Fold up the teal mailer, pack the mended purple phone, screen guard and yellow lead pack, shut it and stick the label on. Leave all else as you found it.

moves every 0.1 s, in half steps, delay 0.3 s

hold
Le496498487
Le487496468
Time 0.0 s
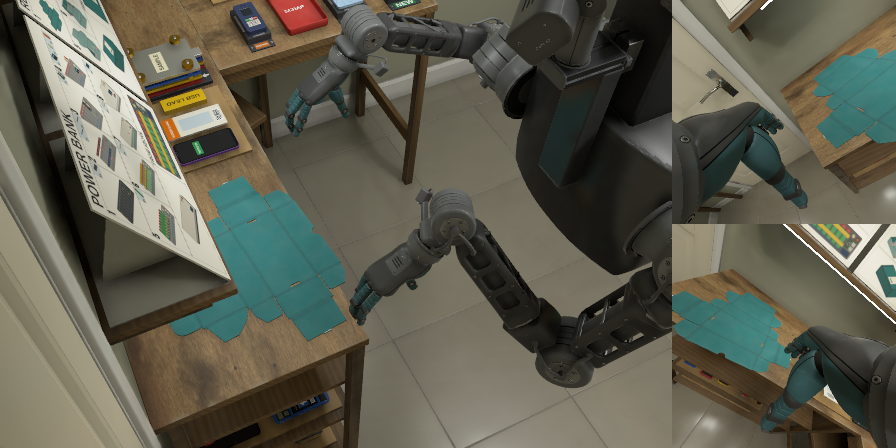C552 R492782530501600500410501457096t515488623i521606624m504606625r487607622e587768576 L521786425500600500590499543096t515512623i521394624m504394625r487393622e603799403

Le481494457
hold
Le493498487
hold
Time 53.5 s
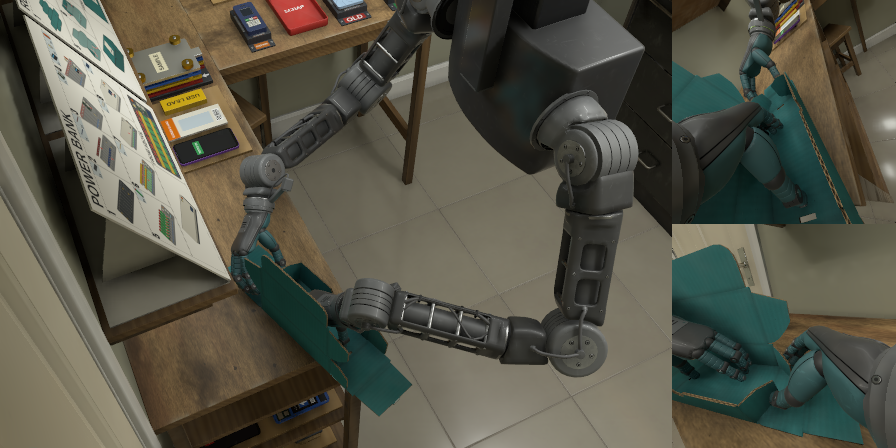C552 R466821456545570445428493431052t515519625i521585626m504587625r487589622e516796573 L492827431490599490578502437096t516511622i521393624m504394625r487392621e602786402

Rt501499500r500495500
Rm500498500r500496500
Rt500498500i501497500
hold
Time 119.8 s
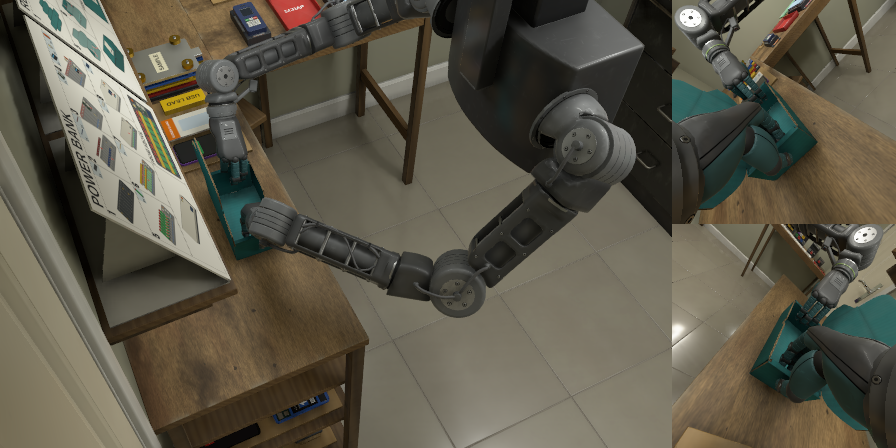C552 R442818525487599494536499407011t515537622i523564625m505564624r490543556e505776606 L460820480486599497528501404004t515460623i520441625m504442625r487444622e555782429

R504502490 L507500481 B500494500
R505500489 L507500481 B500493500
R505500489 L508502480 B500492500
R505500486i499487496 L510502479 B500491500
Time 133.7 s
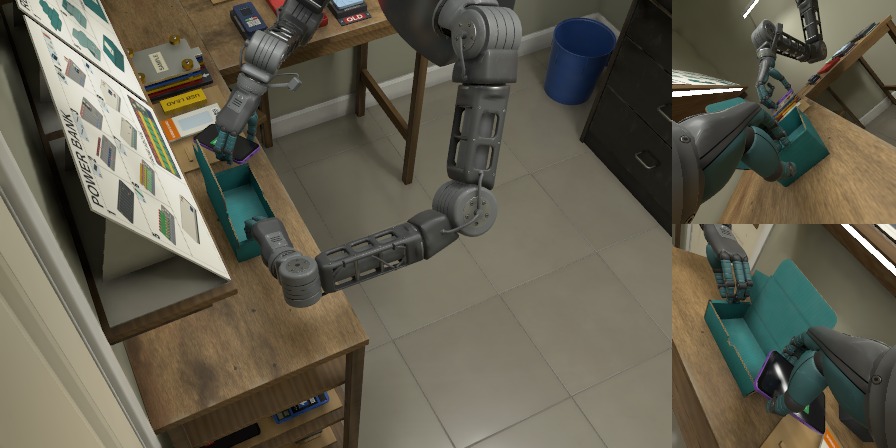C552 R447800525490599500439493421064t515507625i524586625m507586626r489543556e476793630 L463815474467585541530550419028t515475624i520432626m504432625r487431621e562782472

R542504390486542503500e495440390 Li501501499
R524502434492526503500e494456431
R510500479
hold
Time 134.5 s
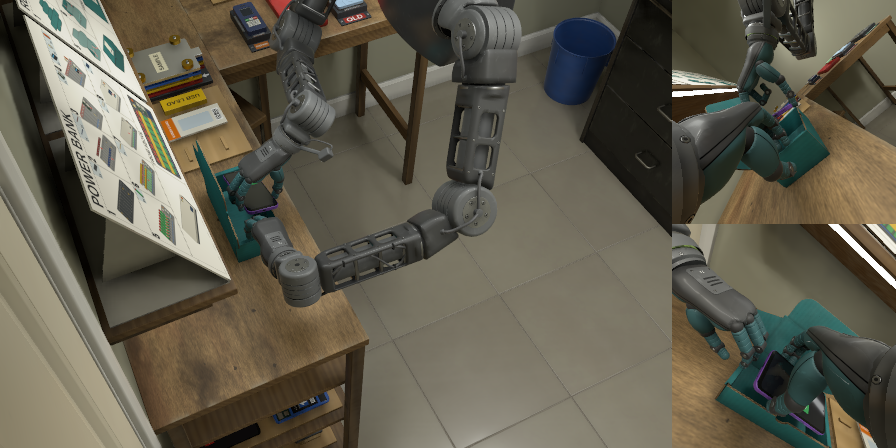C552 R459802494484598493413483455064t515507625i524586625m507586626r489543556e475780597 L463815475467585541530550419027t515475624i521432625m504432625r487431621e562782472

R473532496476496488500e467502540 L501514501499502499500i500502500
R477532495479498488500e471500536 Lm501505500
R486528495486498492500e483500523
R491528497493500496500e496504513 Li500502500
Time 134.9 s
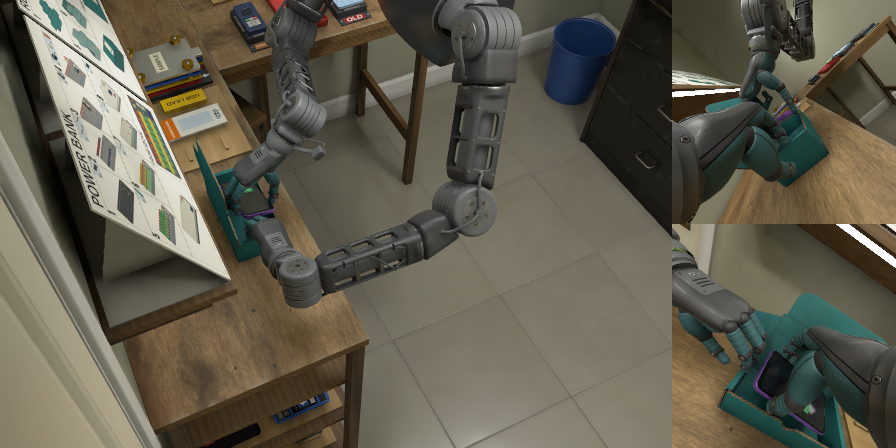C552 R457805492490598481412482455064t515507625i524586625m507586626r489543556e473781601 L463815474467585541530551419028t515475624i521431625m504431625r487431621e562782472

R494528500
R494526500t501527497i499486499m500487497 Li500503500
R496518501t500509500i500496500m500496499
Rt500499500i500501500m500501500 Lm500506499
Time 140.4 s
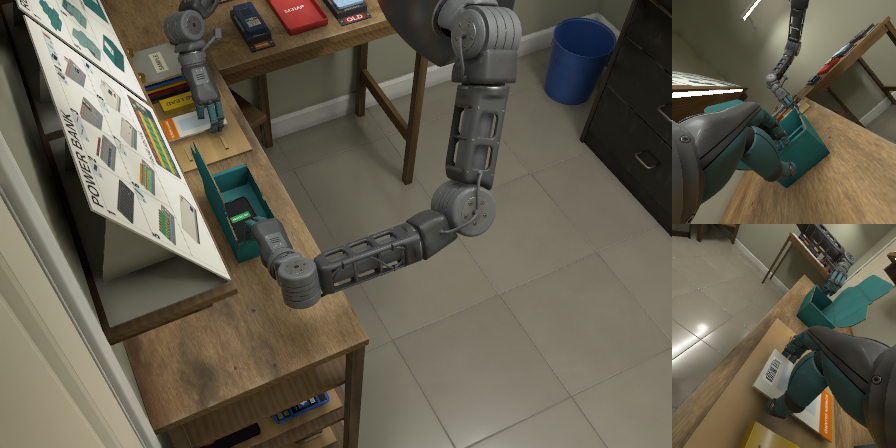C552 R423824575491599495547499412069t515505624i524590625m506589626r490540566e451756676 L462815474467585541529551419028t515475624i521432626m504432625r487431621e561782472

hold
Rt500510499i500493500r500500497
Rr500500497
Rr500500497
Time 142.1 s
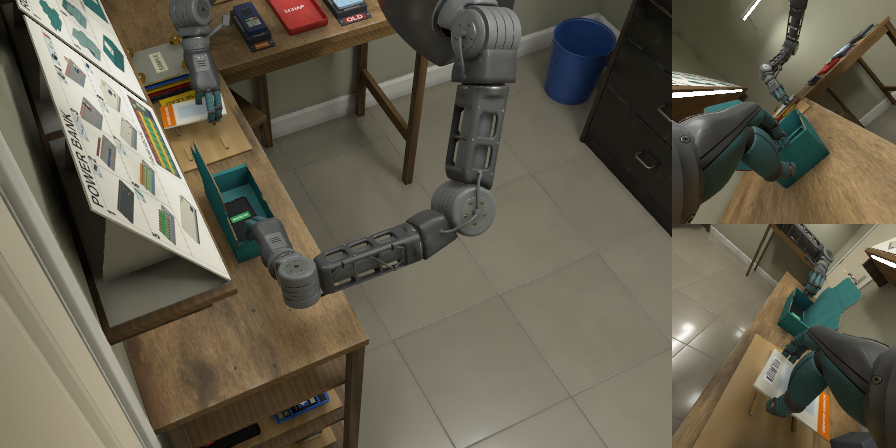C552 R426809568490599497530500405067t515506624i524589625m506588626r490543556e449751677 L463815474467585541529551419027t515475624i521432625m504432625r487431621e561782472

R544480414497560500500
R544482406496560501500 Lm501504500
R545490399492556503500
R543498395490550504500
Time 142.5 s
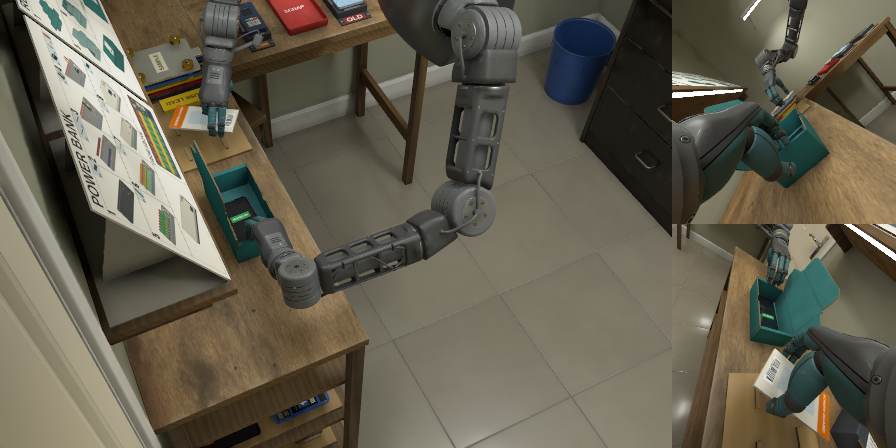C552 R435803551490599502486501401067t515506624i524589625m506588626r490543556e446756666 L463815474467585541529551419028t515475624i521432625m504432625r487431621e561782472

R543504395489546503500e523538372 L504516501499500496500
R543506395487544504500e532528372 Li500502500m500504499
R542508393487542504500e543522372
R543508392487542504500e556514370
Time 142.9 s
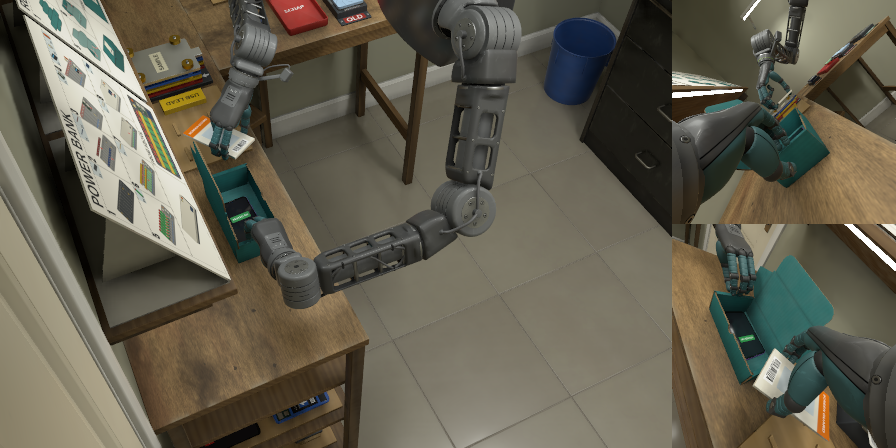C552 R444800530489599501447495416067t515506624i524589625m506588626r490543556e447767640 L463815474467585541529551419028t515475624i521432625m504432625r487431621e561782472

R543508392489542506500e563502372 Li499503500
R539506405490538504500e550478384
R523504444493522502500e524474432 L503514503
hold
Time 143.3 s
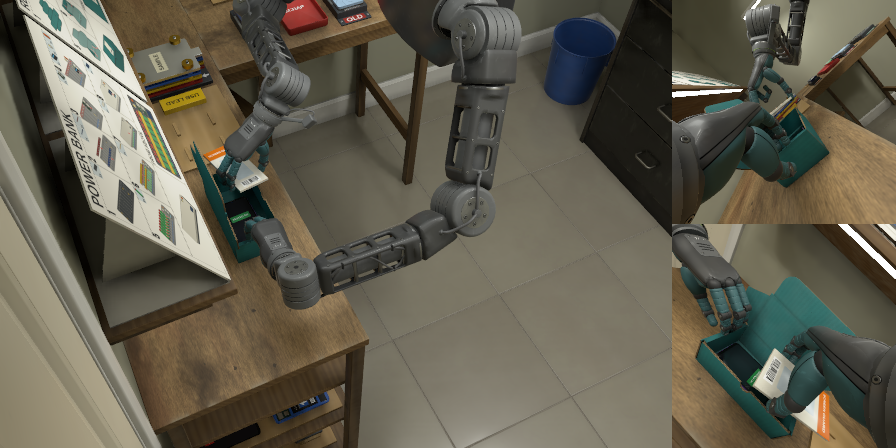C552 R453801506487599496423487438067t515506624i524589625m506588626r490543556e456772612 L463815474467585542529551419028t515475624i521431625m504431625r487431621e561782472

R499502504 Li500505499
Lm500506500
R500504500497500500500 L504514501
R487514499489498495500e485498519
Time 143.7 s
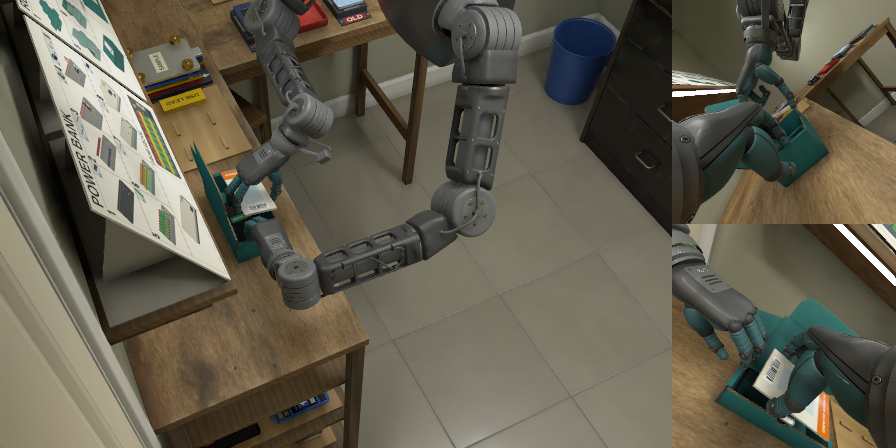C552 R459802493484598494413483454067t515506624i524589625m506588626r490543556e463768596 L463815474467585542529551419028t515475624i520431626m504431625r487431621e561782472

R476524496480496489500e474498533 Li501503500
R472528498479498488500e479506536 Lm501505499
R480530498481498490500e492514528 Li501503499
R489528497489498495500e499512518 Li500503499
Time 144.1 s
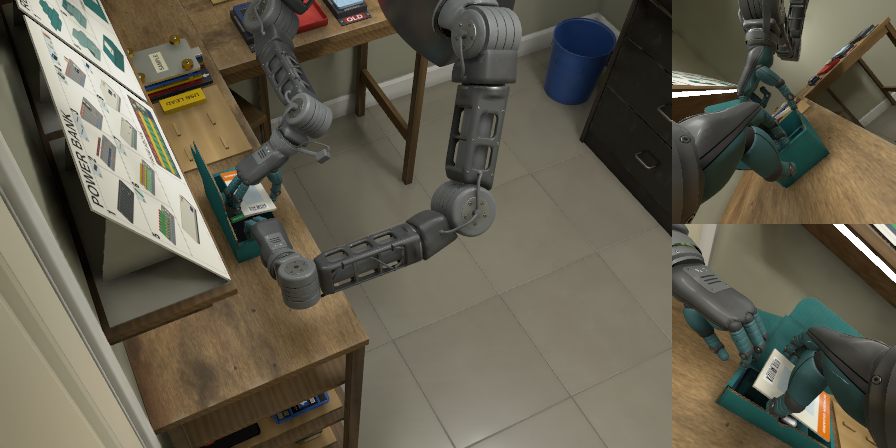C552 R458803492486598490413482454067t515506624i524589625m506588626r490543556e461768598 L463815474467585542529551419028t515475624i520432625m504432626r487431621e561782472

R493528499
R494528500
R496526501t500508500i499497500m500498499
R496516501t500502500i500499500m500499500
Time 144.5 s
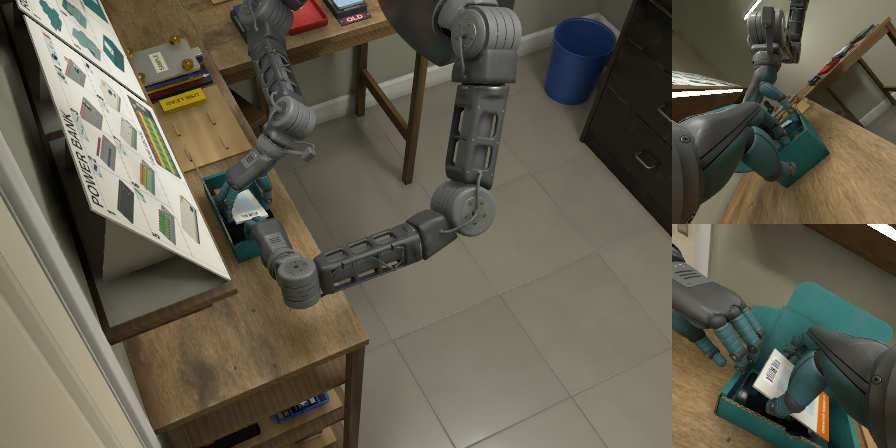C552 R454809491492597477413482455067t515506624i524588625m506588626r490543556e459770604 L462815474467585542529551419027t515475624i521433625m504432625r487431621e561782472

Rt500499500i500502500m500502500
Rt500497500i500504500m500504500
Rt500495500i500506500m500507500
Rt500495500i500503500m499508500r500498505 Lm500504500
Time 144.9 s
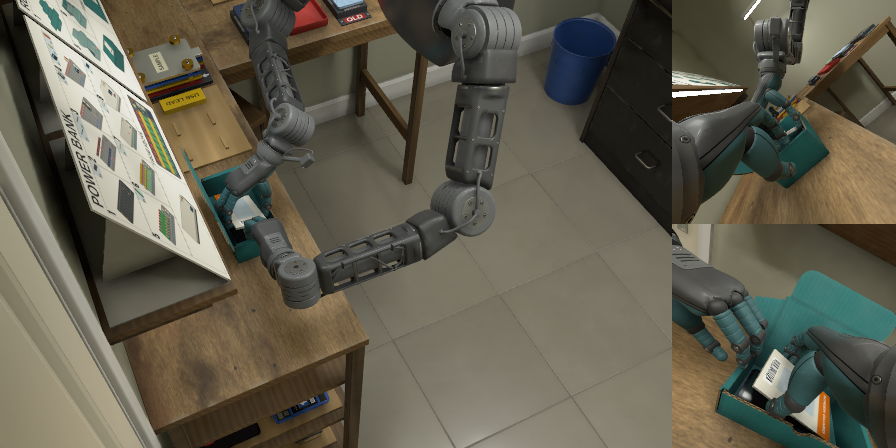C552 R453813490492597476413481455067t516505624i524588625m506587625r490543556e460772604 L462815474467585542529551419027t515475624i521432625m504432625r487431621e561782472

Rt499495500m499509500r500499505
Rt499494499m499509499r500499506 Li499502500
Rm499510499r500499505
Rt500493499m499511499r500499505
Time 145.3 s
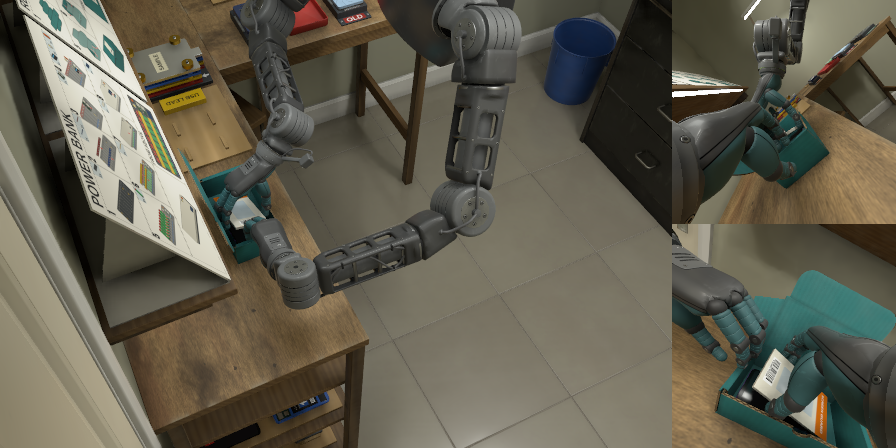C552 R453813490492597476413482454072t516503625i524594625m507588626r490542557e460772604 L462815474467585541529551419027t515475624i521432625m504432625r487431621e561782472

R499500504m499512499 Li500503499
R502474507t500492499m499512499
R502448521503494500500m499513499 Li501503499m501504499
R490450560511474503500t500492499m499510499e450476558
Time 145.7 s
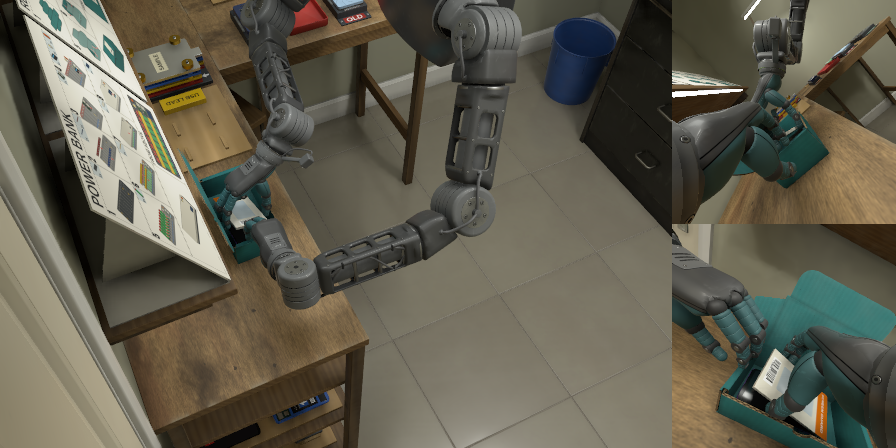C552 R453813490493597476413482454073t515503625i524593625m507589625r490540564e460772604 L462815474467585541529551419028t515475624i520432626m504432625r487431621e561782472

R476472599519456507500t500498500e433470602
R467486621521448507500t500503500m500501499e434464626
R466492625523444505500t500505500m500498500e444456633
R467492624524444507500t500504500m501494501e456446630
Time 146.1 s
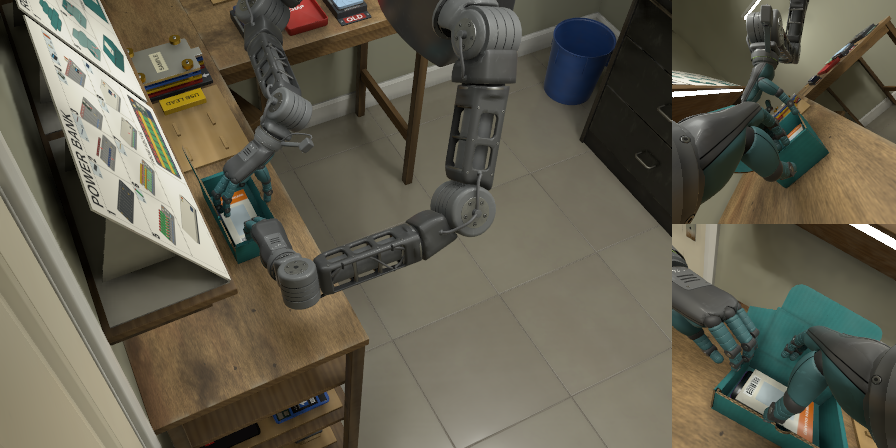C552 R452805496494598479417483447086t515496624i524593625m506600625r490540566e455769610 L462815474467585541529551419028t515475624i521431625m504431625r487431621e561782472

R467494624524444507500i500499500m501493501e468442625
R464496624521444507500m501494501e481438623
R457502622517444505500t500507500i500497500m500499500
R444508618511448503500t500512500i500495500m500498500r500500497
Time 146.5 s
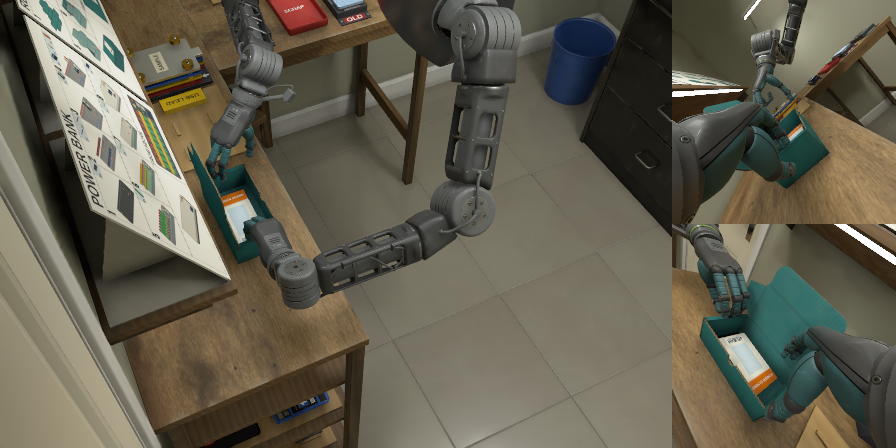C552 R444803522493599492445490417081t515500624i524593625m506599625r490540566e443760637 L462815474467585541529551419028t515475624i521432625m504432625r487431621e561782472

R434516612506452500500t500505500i500495500m500495500r500500501 Lm500504500
R428520606503454500500r500500501
R427520602500456500500t500501500i500495500m500495500
R428520600500458500500i500496500m500495500
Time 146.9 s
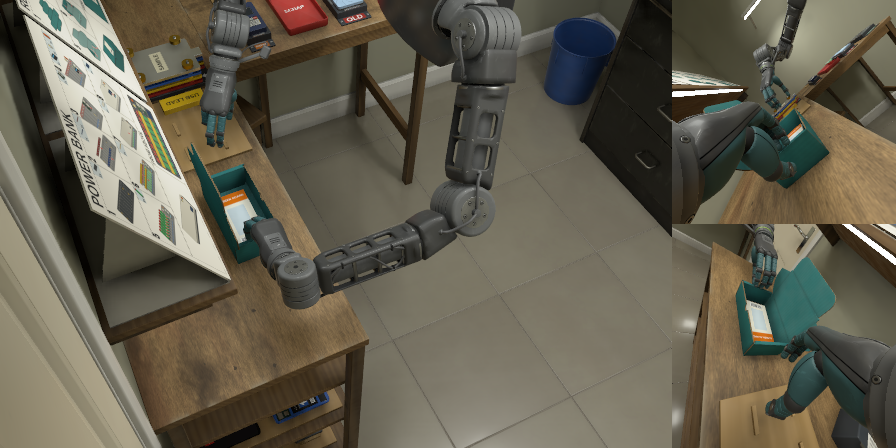C552 R434803548489599501483499401071t515506624i524590625m506594625r490540565e441748663 L462815474467585541529551419028t515475624i521432625m504432625r487431621e561782472

R428522600501456499500t500505500i500495500m500495500
R427522602503454500500m500495500 Li499503500
R431520597500456500500t500501500i500499500m500499500
R457514564500470500500t500505500i500497500m500497500r500500499
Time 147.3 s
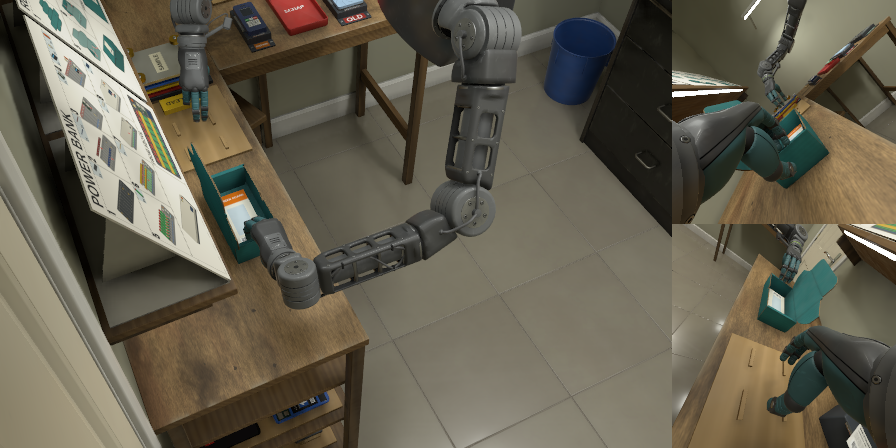C552 R419807570489599498516500401062t515509624i524584625m506587625r490540566e446742678 L462815474467585541529551419028t515475624i521432625m504432625r487431621e561782472

R485506524t500502500i500499500m500499500r500499500 Li500503500m501504500
Rt500506500i500497500m500496500r500500499
Rt500498500i500501500m500499500r500500501
R501504501i500501500
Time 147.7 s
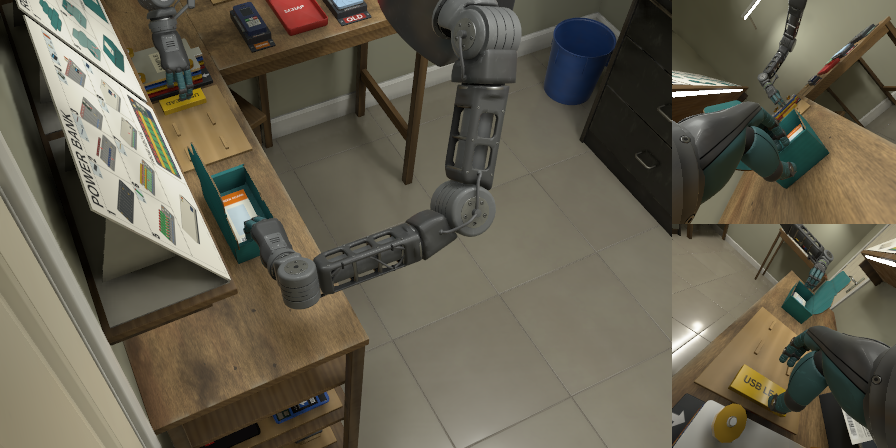C552 R405811588491599495544499410054t515513624i524581625m506583625r490540566e448743681 L462815474467585542529551419028t515475624i520432626m504432625r487431621e561782472

R496528501500498500500e494504489 Li501503499
R489556503500494500500
R489554503 Lm500504500
R497538503
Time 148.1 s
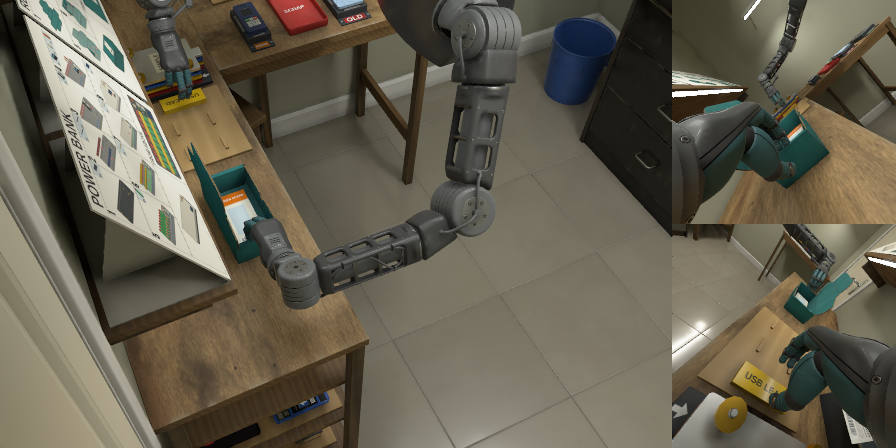C552 R404811588491599495545500411051t515514624i524580625m506581625r490540566e448743681 L462815474467585541529551419028t515475624i521432626m504432625r487431621e561782472

R500526503501498501500
R501522501
R501514501
hold
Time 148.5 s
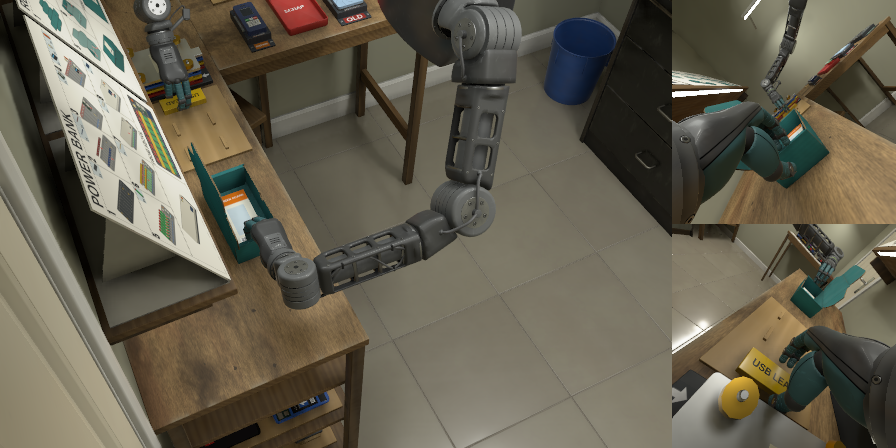C552 R402821588491599494547499412053t515513624i524581625m506581625r490540567e447746677 L462815474467585541529551419028t515475624i521432625m504432625r487431621e561782472

Li499503499
Rt500505500i500495500m500495500
hold
Rt500505500i500495500m500495500
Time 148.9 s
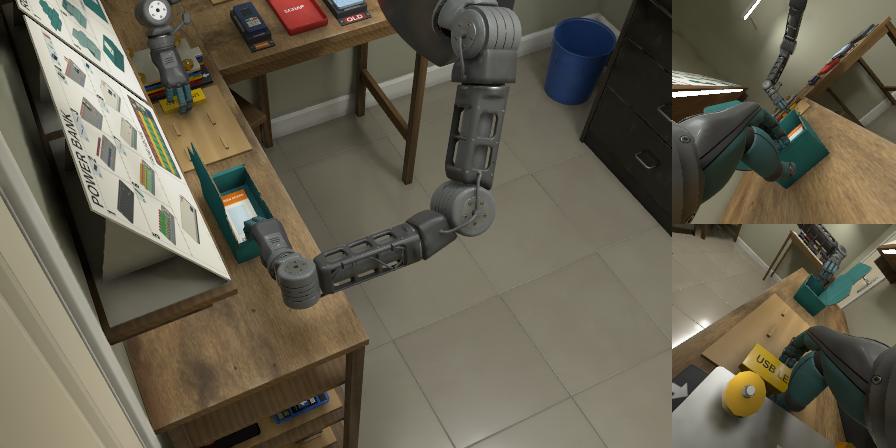C552 R402824588491599495548500412053t515513624i524581625m506581625r490540567e447747676 L462815474467585541529551419028t515475624i521432625m504432625r487431621e561782472

Rt500504500i500495500m500495500
Rm500495500
Rt500503500m500495500
Rt500501500i499499500m500499500r500500499 Li501503500
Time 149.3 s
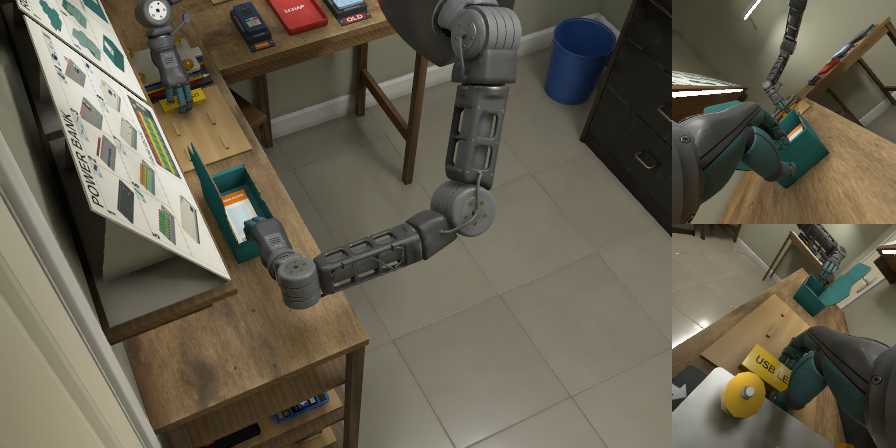C552 R402824588491599494548499412045t515517624i524579625m506576625r490540567e447747676 L462815474467585541529551419028t515475624i521432625m504432625r487431621e561782472

Rt500506499i499496500m500498499r500500498 Lm500504499
Rt500508499i499495500m500497499r500500497
Rr500500497
Rt500507499i500494499m500494498r500500497
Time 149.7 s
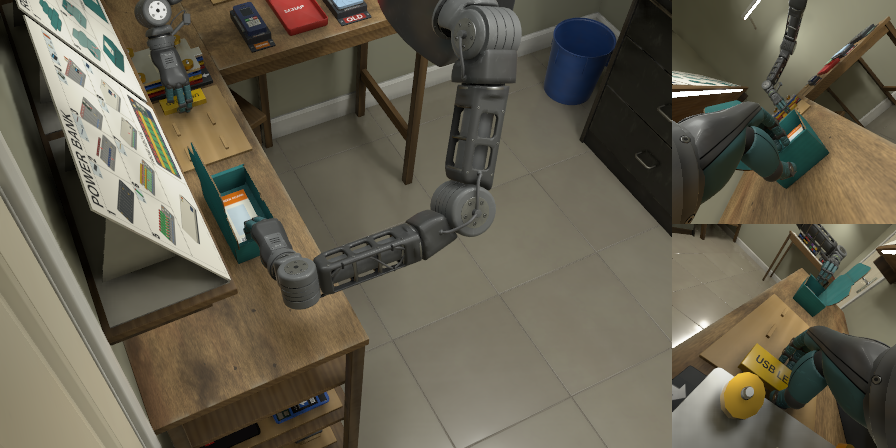C552 R402824588491599494548499412042t515519624i524579625m506573626r490540566e447747676 L462815474467585541529551419028t515475624i521432625m504432625r487431621e561782472

Ri500493499r500500497
Ri500494499r500500497
R501504504r500500497 Li500503499
R504494501
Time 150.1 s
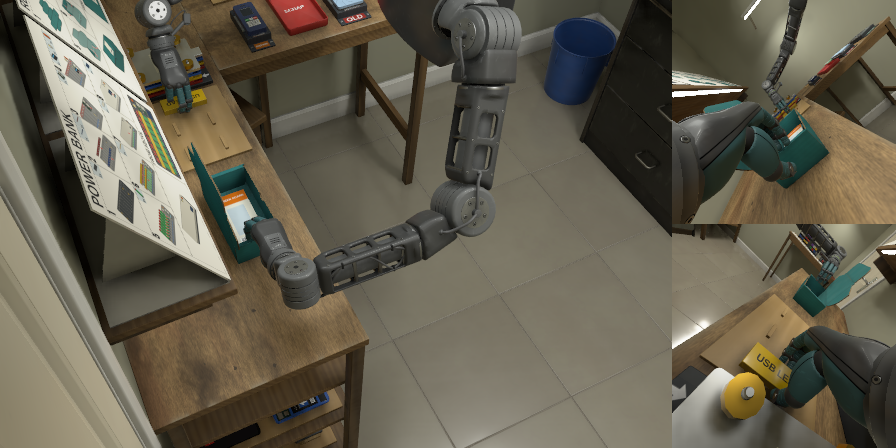C552 R402824588491599494548499412039t516521624i524577625m506573625r490540562e447747676 L462815474467585542529551419028t515475624i521432626m504432625r487431621e561782472

R507478496t499507499i500497500r500501497
R506454494 Lm501504500
R504438493500504500500
R523442470500518500500i500499500r500501499
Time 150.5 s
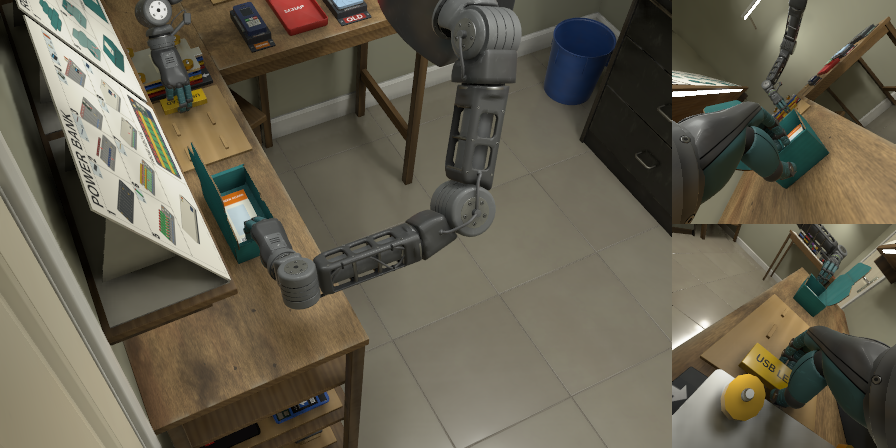C552 R403823588491599495548500412038t516521624i524574625m507573625r490540559e447747676 L462815474467585542529551419027t515475624i521432625m504432625r487431621e561782472

R548456438499534499500e499476510 Li499503500
R566468420499544499500 Lm500503500
R569474414499548499500r500501499
R569478414499548499500
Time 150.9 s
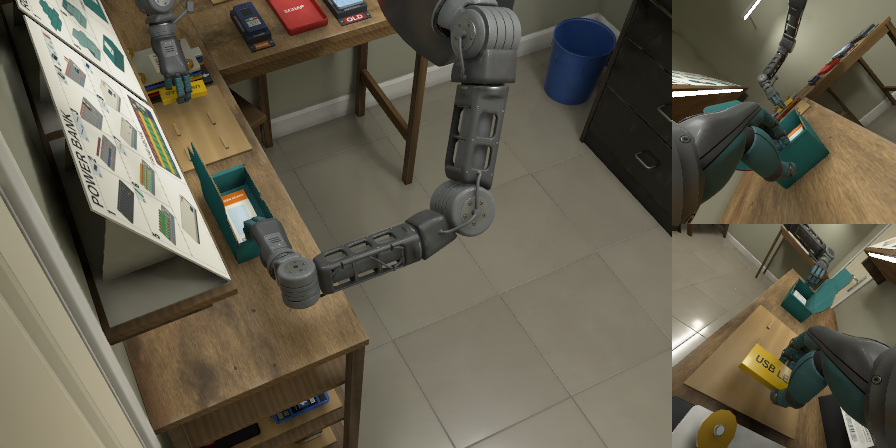C552 R406811583490599496540500408038t515521624i524575625m507573625r490542556e447743679 L462815474467585542529551419027t515475624i521432625m504432625r487431621e561782472

R568478412499546499500e485520461
R568478412500548500500e483534445
R570480410501552499500
R566482405499554499500 Li501503499
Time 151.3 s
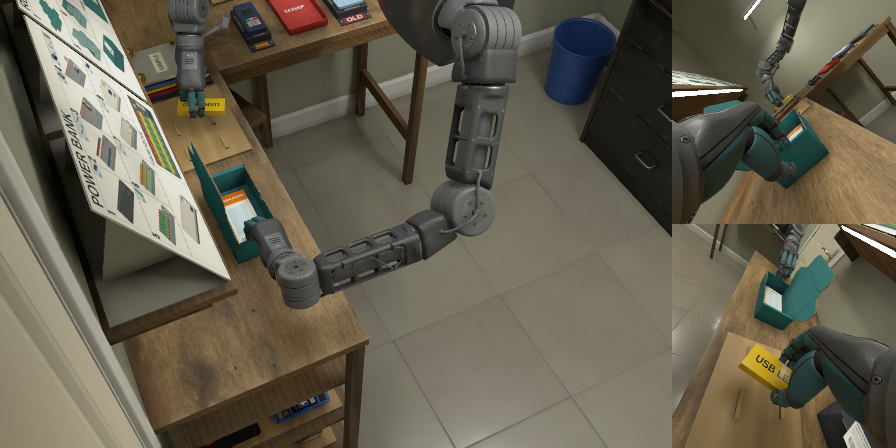C552 R420805564489599500506500400038t515521624i524575625m507573625r490543555e445741676 L462815474467585541529551419028t515475624i520432626m504432625r487431621e561782472

R563486403499554501500
R559492398500554500500
R553500393500554500500e502536354 Li500502500
R549504392499554501500e516530348
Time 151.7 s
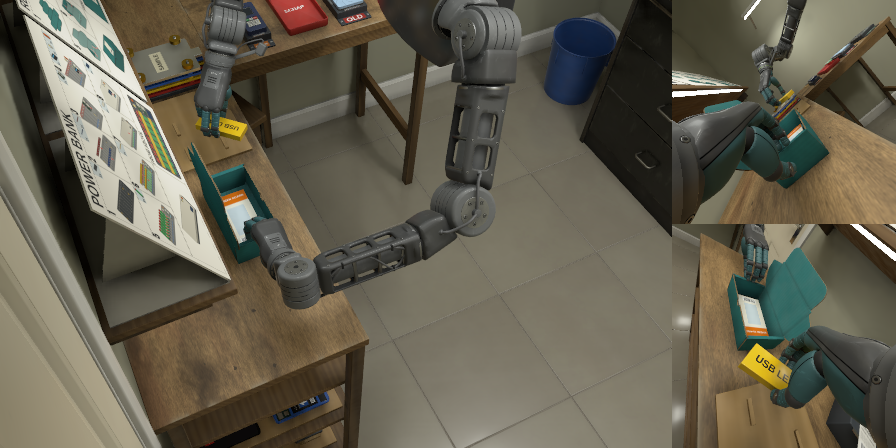C552 R435801545490599504468500405038t515521624i524575625m507573625r490543555e441749661 L462815474467585541529551419028t515475624i521432625m504432625r487431621e561782472

R548506393499554501500e530518345
R548508393500554500500e542506344
R546506392500554500500e559500346
R538504420499540501500e555500389
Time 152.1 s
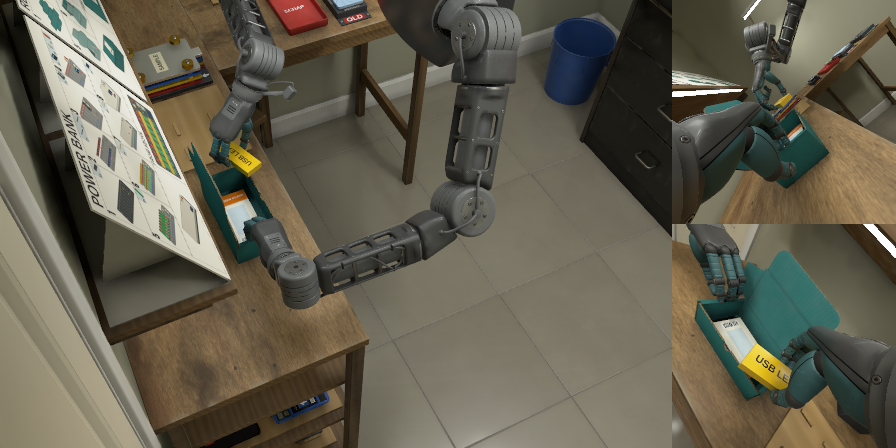C552 R446800522492599507433500426038t515521624i524575625m507573625r490543555e441757630 L462815474467585541529551419028t515475624i521432625m504432625r487431621e561782472

R522502466499518501500
hold
Li500504499
hold
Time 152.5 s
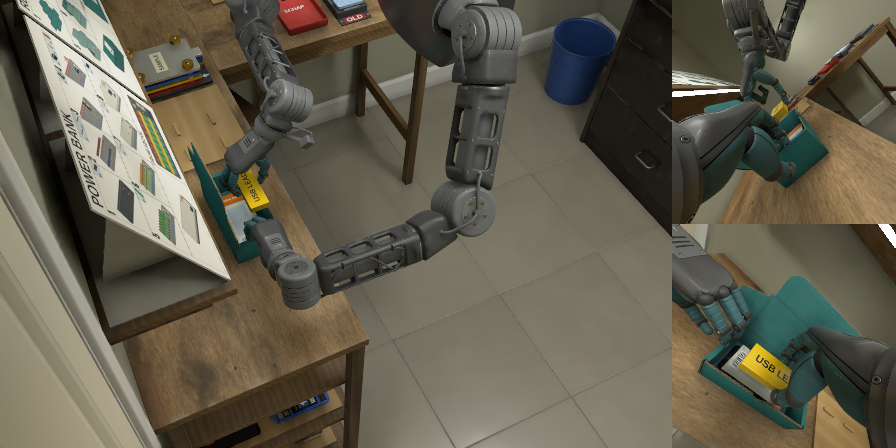C552 R455801502495599509412500452038t515521624i524575625m507573625r490543555e452758600 L463815474467585541529551419029t515475624i521431626m504431626r487431621e561782472

R497516500
R490538499 Lm500504500
R486550497500502500500
R486552495500502500500
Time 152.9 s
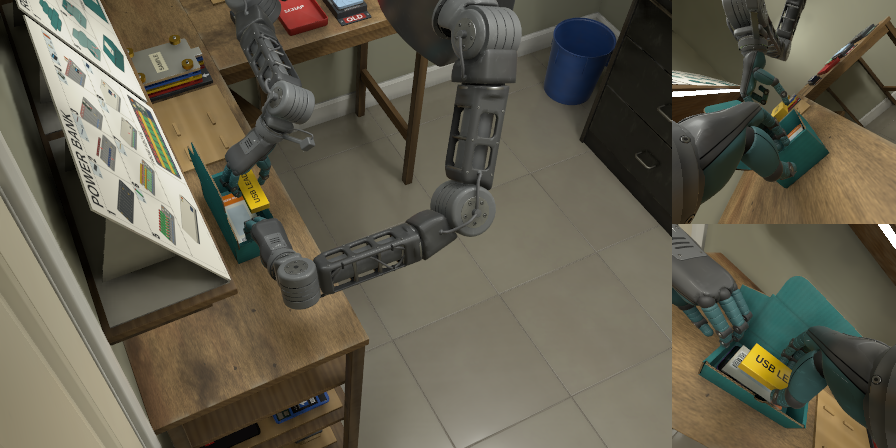C552 R455801502495599509412499452038t515521624i524575625m507573625r490543555e453758599 L462815474467585541529551419028t515475624i521432625m504432625r487431621e561782472

R489548495
R491542497
R494536500
R497534500t501507499e504504499
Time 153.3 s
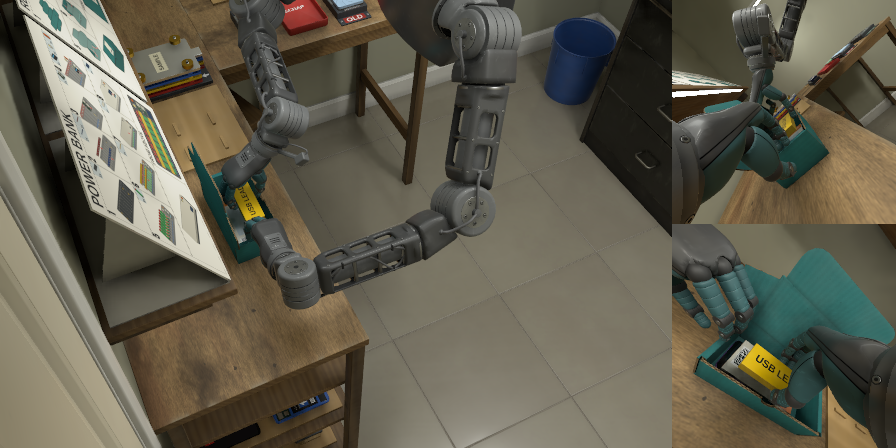C552 R452812501495599509412500453038t515521624i524575625m507573625r490543555e455761599 L462815474467585541529551419028t515475624i521432625m504432625r487431621e561782472

R499524501t500504500i500499500m500497500 Lm501504500
Rt500499500i500501500m500501500
Rt500497500i500502500m500502500
Rt500495500i500504500m500504500
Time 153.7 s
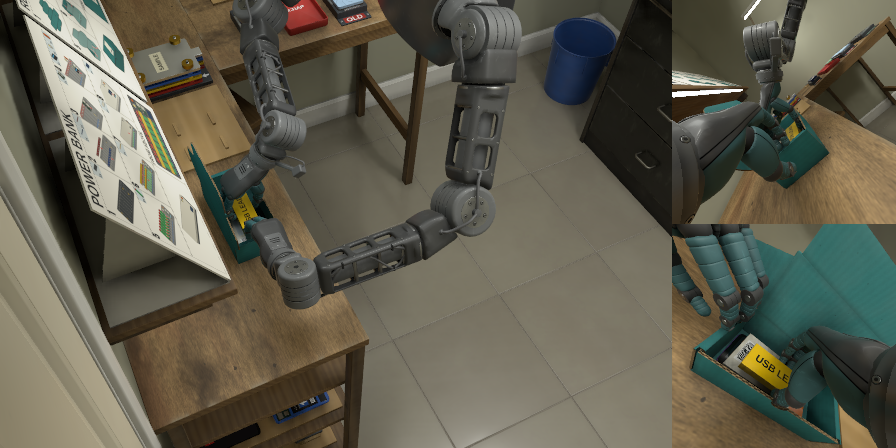C552 R450819500495599509412500453038t515521624i524575625m507573625r490543555e456763599 L462815474467585541529551419028t515475624i521432625m504432625r487431621e561782472

R501502501t500496500
Ri500501500m500503499 Lm500504500
Rt500496500i500499500
Rt500495500
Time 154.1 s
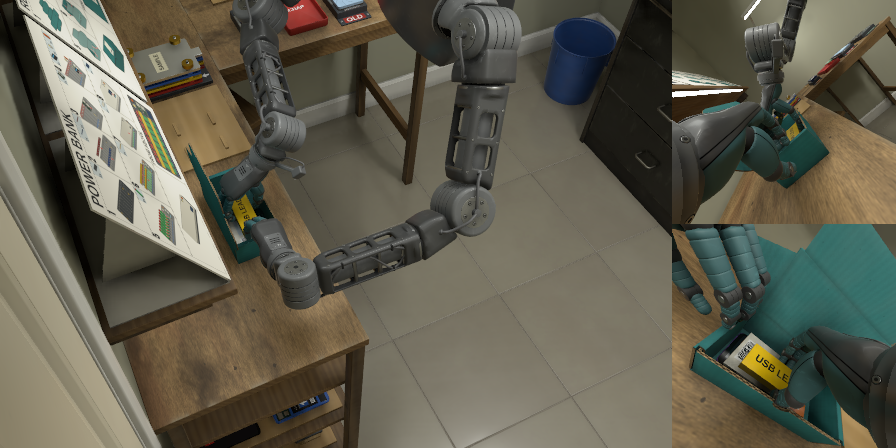C552 R450820500495599509412500453042t516520624i524578625m507575626r490543555e456763599 L462815474467585541529551419028t515475624i521432625m504432625r487431621e561782472

Rt500494500m500504500
Rt500494500
Rt499493500 Li499503500
Rm500505500
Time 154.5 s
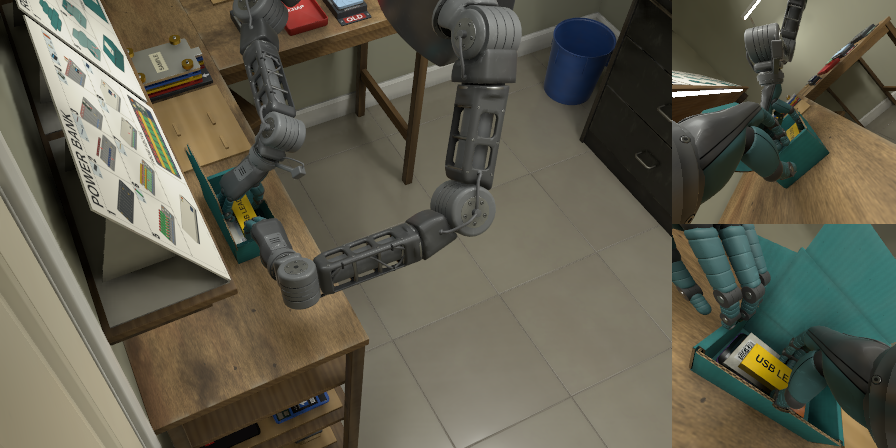C552 R450820500495599509412500453042t515519624i524578625m507575625r490543555e456763599 L462815474467585541529551419028t515475624i521432625m504432625r487431621e561782472

Rt500492500
Rm500505500
Rt500492500m500505500
Rt500492500m500505500 Li501503499
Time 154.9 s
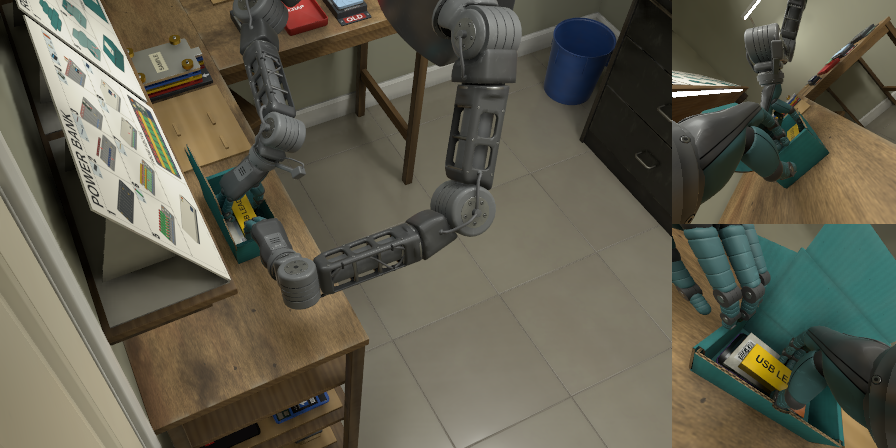C552 R450820500495599509412500453043t515519624i524578625m507576625r490543555e457763599 L462815474467585541529551419028t515475624i520432626m504432625r487431621e561782472

R503484503t500492500
R507456504
R507438504t499493500
R507436504t499497500i500499500m500503500r500499502
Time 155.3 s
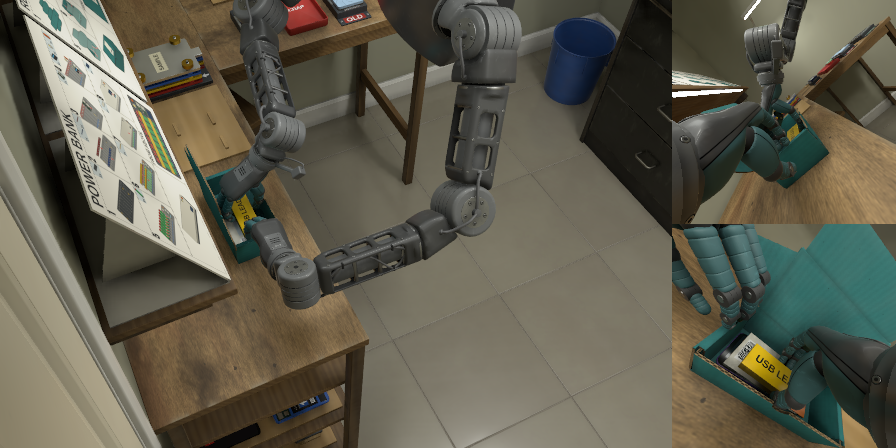C552 R450820500495599509412500453044t515518624i524578625m507577625r490543555e457763599 L462815474467585542529551419028t515475624i521432625m504432625r487431621e561782472

R511428505493502504500t500505500i500497500m500496500r500497511
R519418510483504512500i500496500e479480513
R520410511479504516500t500506500i500495500e476476513 Lm500504499
R516404507479502519500t500505500i500496500m500496500e480474509
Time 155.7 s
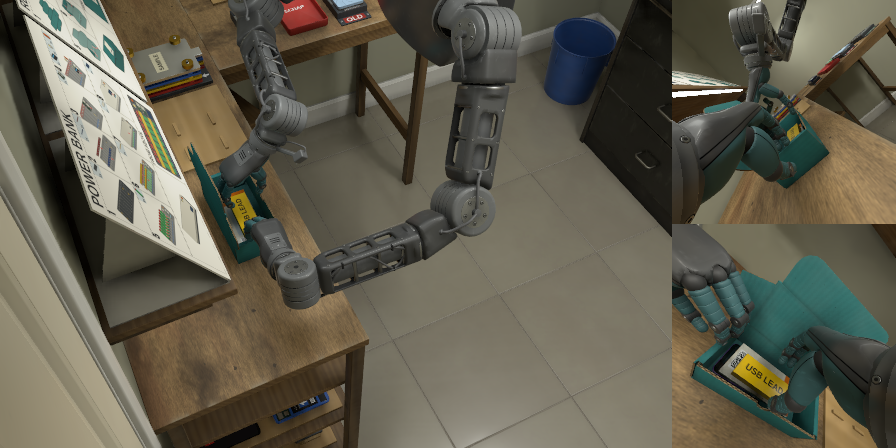C552 R451807501494600508412499453054t515510624i524577625m507581625r490542557e454760599 L462815474467585542529551419028t515475624i521432625m504432625r487431621e561782472

R507402501481502520500t500504500m500496500e483468503
R497402497485500521500t500504500i500498500m500496500e484462496
R476416488489500520500t500504500m500496500e487462493
R450438477493500513500t500501500m499500500e490464493
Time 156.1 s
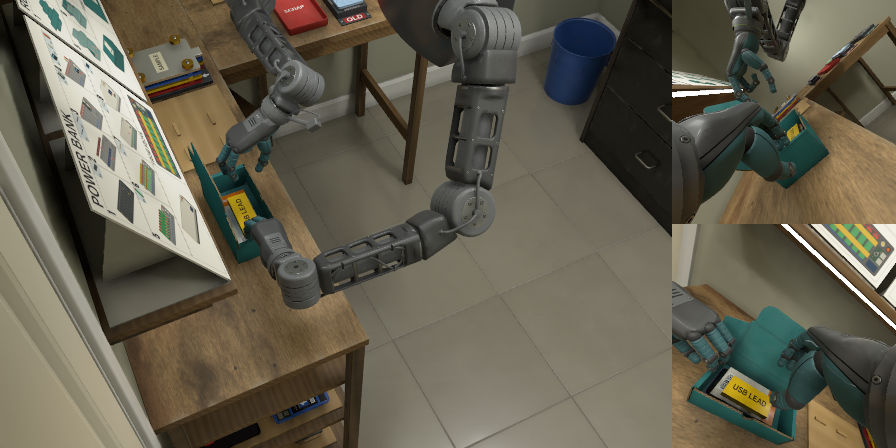C552 R454786502482598492412480456040t515518624i524572625m507575625r490540566e450755602 L462815474467585542529551419027t515475624i521432625m504432625r487431621e561782472

R427462466496500507500t500505500i499497500m500498500r500500499e493470493
R416486461499500504500t500499500i499500500m500501500r500501500e497480492 Li499502500
R436498469t500504500i500499500m500498500r500500499e500488492
R471500486t500501500i500502500m500499500r500500501 Lm501503500
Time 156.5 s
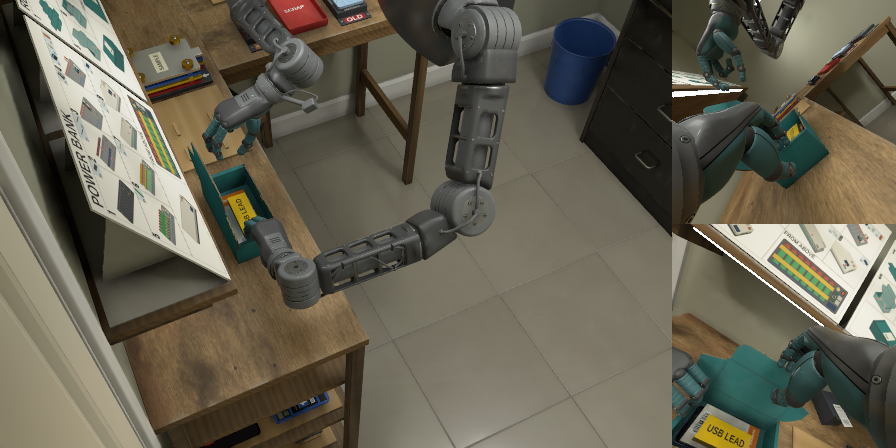C552 R446770498470594485415467459034t515521624i524570625m506572625r490540566e447747601 L462815474467585541529551419027t515475624i521432625m504432625r487431621e561782472

Rt500501500
Rt500499500i500501500
R503504503t500501500i500499500 Li501503499
R501518504500498500500t500503500m500499500r500500499
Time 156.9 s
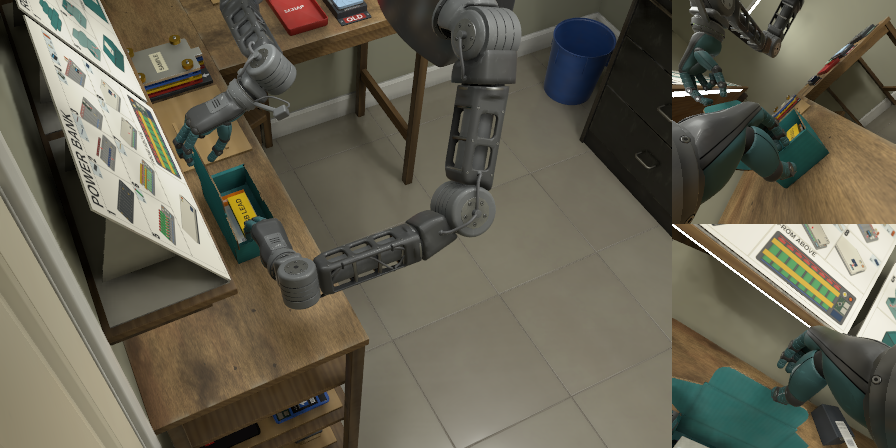C552 R435769492469594485416466459031t515524624i523570625m506570625r490540566e447744599 L462815474467585541529551419028t515475624i520432626m504432625r487431621e561782472

R499540504500496500500t500508498i500497499m500497499r500500498 Lm500504500
R499542504t500503500i500496500m500496500r500500499
R500526503500498500500i500500501m500500501
R501510501t500503500i500499500m500499500r500500499 Li500502500
R501506501t500503500i500495500m500496500r500500501
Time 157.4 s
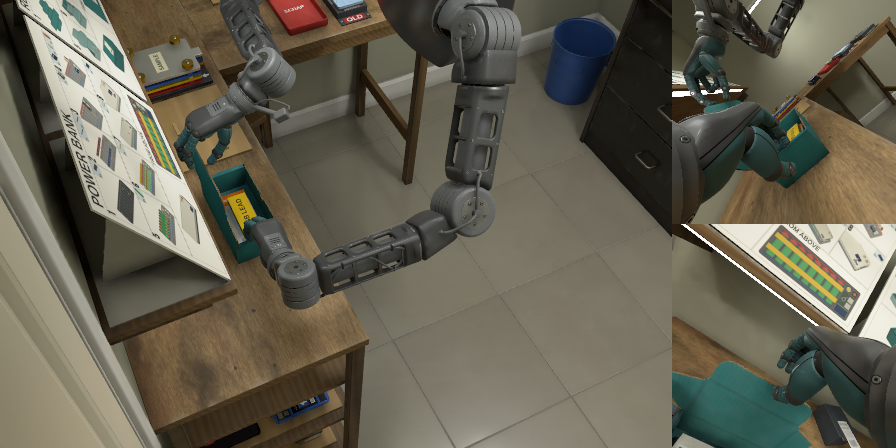C552 R435773493469594484416466458027t515527624i523569625m506569625r490540566e447746600 L462815474467585541529551419028t515475624i521432625m504432625r487431621e561782472

R501506501t500503500
R501506501t500502500i500496500m500495500 Li500503500
R501506501t500503500i500495500m500496500
R501506501i500495500m500496500
